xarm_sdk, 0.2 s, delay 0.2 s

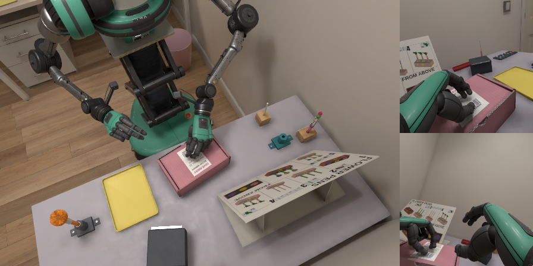R 458 -191 188, 72 52 -46, 59 -11 80, 50, tips 15 14 125, 23 79 126, 7 80 125, -10 40 66, -22 39 60. L 557 -73 91, 18 -55 -81, -89 26 -38, 16, tips 17 -33 123, 24 -64 125, 6 -64 126, -10 -41 66, -22 -39 60. Camera 924 -206 950, -42 21 -88, 51 86 -4
right.set_servo_cartesian([457.9, -191.4, 187.5, 119.8, -22.4, 113.2])
right.set_gripper_position(446)
right.move_thumb(15.3, 14.0, 124.6)
right.move_index(23.5, 79.3, 125.7)
right.move_middle(6.6, 79.7, 125.1)
right.move_ring(-9.9, 40.1, 66.1)
right.move_little(-21.7, 38.7, 59.7)
left.set_servo_cartesian([557.2, -72.9, 91.0, -155.2, -26.4, -117.9])
left.set_gripper_position(143)
left.move_thumb(16.8, -32.8, 123.3)
left.move_index(23.9, -63.9, 125.5)
left.move_middle(6.3, -64.0, 125.6)
left.move_ring(-10.2, -40.6, 65.6)
left.move_little(-21.5, -38.8, 59.6)

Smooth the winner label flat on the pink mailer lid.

right.set_servo_cartesian([458.0, -191.4, 187.2, 119.8, -22.5, 113.2])
right.set_gripper_position(445)
right.move_thumb(15.4, 13.9, 124.6)
right.move_index(23.4, 79.4, 125.7)
right.move_middle(6.6, 79.7, 125.0)
right.move_ring(-10.1, 40.4, 65.6)
right.move_little(-21.5, 38.7, 59.8)
left.set_servo_cartesian([557.6, -73.2, 89.7, -155.4, -26.3, -117.8])
left.set_gripper_position(320)
left.move_thumb(10.7, -14.2, 125.5)
left.move_index(23.9, -69.4, 125.5)
left.move_middle(6.3, -69.5, 125.6)
left.move_ring(-10.3, -40.6, 65.7)
left.move_little(-21.5, -38.6, 59.7)
